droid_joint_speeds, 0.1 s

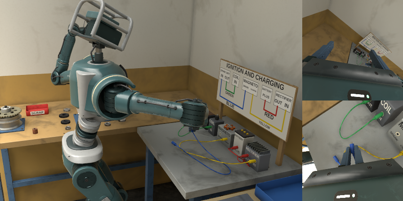R joints 91 48 -108 108 -82 36 -19, 474 -88 85, 20 59 -78, 95 -32 0, 12. L joints 124 130 -39 132 123 -87 -143, 172 416 463, 96 -5 -29, 8 -91 41, 110. Torso joints 409. Base. Camera -214 -1315 732, 33 88 -34, 94 -34 3

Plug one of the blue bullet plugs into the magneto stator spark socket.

[0.10, -0.01, -0.15, 0.15, -0.92, -0.15, 1.41, 1.00, -0.01, -0.01, 0.02, 0.01, 0.01, 0.00, 0.01, 0.00, 0.000, 0.000, 0.000, 0.00]
